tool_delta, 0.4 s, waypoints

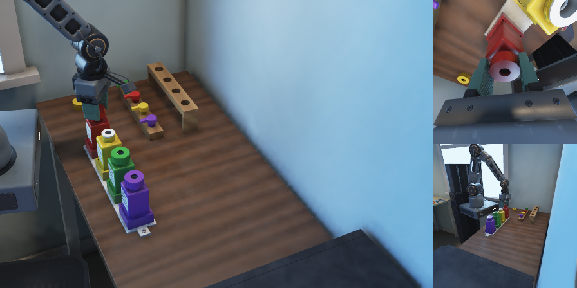R -262 831 1180, 0 100 -1, -22 0 -97, 41. Base. Camera 1728, 3 62 79, 100 -5 0

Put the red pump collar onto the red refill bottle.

R501499500501499594496 B500500500
